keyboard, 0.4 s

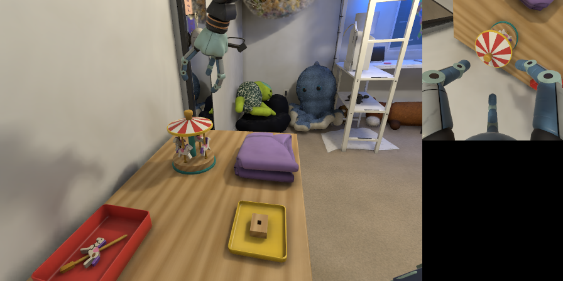R -34 130 721, -32 89 32, -34 20 -92, 90, tips 0 -53 146, 46 27 147, -46 26 147. Base. Camera 464, -3 43 90, 100 7 0

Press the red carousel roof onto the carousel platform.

esc
